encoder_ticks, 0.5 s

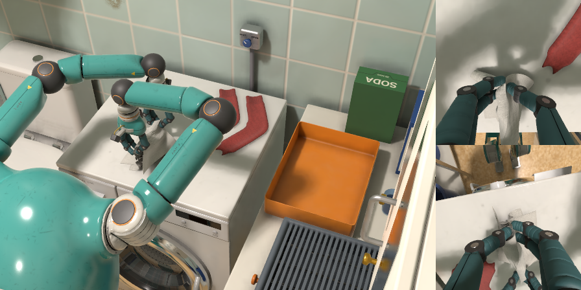R joints 135 55 -89 116 109 -80 6, 412 -50 941, 2 -1 -100, 14 99 -1, 0, tips 0 -3 145, 12 12 146, -12 16 146. L joints 130 27 -89 63 -71 86 -33, 559 -53 917, -2 0 -100, -8 -100 0, 1, tips 0 5 143, 12 -12 145, -12 -14 145. Torso joints 383. Base. Camera -564 -744 2181, 63 28 -72, 37 -93 -3
3587,2670,1039,3368,3293,1135,2112,0,0,-3,145,12,12,146,-12,16,146,3525,2353,1036,2762,1244,3032,1678,1,0,5,143,12,-12,145,-12,-14,145,383,0,0,2048

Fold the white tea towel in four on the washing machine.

3574,2640,1034,3360,3275,1149,2130,0,0,26,124,12,-11,135,-12,-8,136,3514,2378,1032,2794,1237,3021,1682,0,0,-20,127,12,9,135,-12,7,135,383,0,0,2048
